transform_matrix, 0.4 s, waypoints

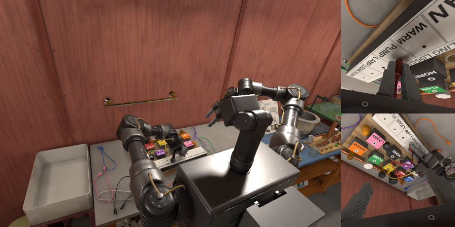R 522 -260 314, 24 46 -85, -89 46 0, 90. L 538 -104 82, 29 -46 -84, 85 53 1, 11. Camera -231 407 922, 76 -41 -51, -43 -90 7
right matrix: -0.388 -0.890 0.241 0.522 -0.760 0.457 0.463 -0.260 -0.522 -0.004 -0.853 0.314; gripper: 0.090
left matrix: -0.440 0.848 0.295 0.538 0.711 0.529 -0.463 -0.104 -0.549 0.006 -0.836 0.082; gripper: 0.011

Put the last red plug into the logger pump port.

right matrix: -0.390 -0.889 0.239 0.525 -0.759 0.457 0.464 -0.262 -0.522 -0.001 -0.853 0.312
left matrix: -0.446 0.850 0.279 0.538 0.721 0.527 -0.451 -0.104 -0.530 0.000 -0.848 0.063; gripper: 0.000
